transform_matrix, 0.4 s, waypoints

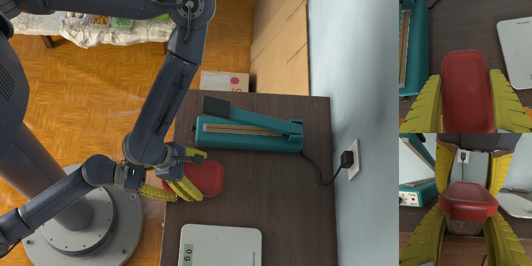R 483 12 824, 100 9 -3, 9 -100 0, 76. L 539 17 864, 55 5 -83, 9 -100 0, 93. Camera 635 -386 2081, -9 40 -91, 98 19 -1
right matrix: 0.032 0.088 0.996 0.483 0.003 -0.996 0.087 0.012 0.999 0.000 -0.032 0.824; gripper: 0.076
left matrix: 0.831 0.092 0.549 0.539 0.077 -0.996 0.051 0.017 0.552 0.000 -0.834 0.864; gripper: 0.093

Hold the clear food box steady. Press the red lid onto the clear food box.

right matrix: 0.039 0.103 0.994 0.485 0.007 -0.995 0.103 0.014 0.999 0.003 -0.039 0.824; gripper: 0.071
left matrix: 0.832 0.092 0.547 0.540 0.079 -0.996 0.047 0.019 0.549 0.004 -0.836 0.852; gripper: 0.087
